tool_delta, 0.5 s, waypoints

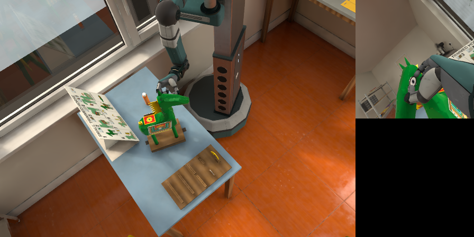R -192 1041 672, 23 -4 -97, -93 -29 -21, 18, tips 17 21 107, 18 63 108, 6 44 68. Base. Camera 2108, -13 88 47, 99 14 0

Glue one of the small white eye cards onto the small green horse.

R499500496500500500496t499502499i501496498m500500500 B500500500
